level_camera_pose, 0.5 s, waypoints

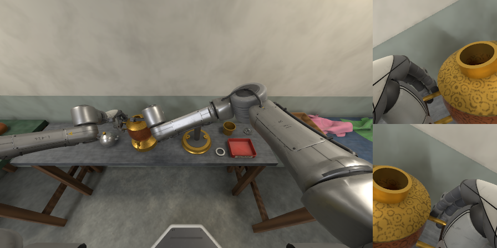R -175 534 499, -17 98 8, 0 -8 100, 43, tips 14 21 134, 25 82 136, 7 78 135, -11 74 131. L -343 535 496, 17 98 7, 0 8 -100, 43, tips 14 -22 134, 25 -84 135, 6 -79 135, -12 -76 131. Base. Head 0 46. Camera 684, 0 72 69, 100 0 0
R456634375483598508500492600043t500500500i500500500m500500500r500500500 L414634374517598507500508400043t500500500i500500500m500500500r500500500 B500500500 E500500

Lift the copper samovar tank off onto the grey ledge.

R456634374483598508500492600028t499519496i499486497m500495498 L414635374517598508500508400027t497482496i500513499m500506498
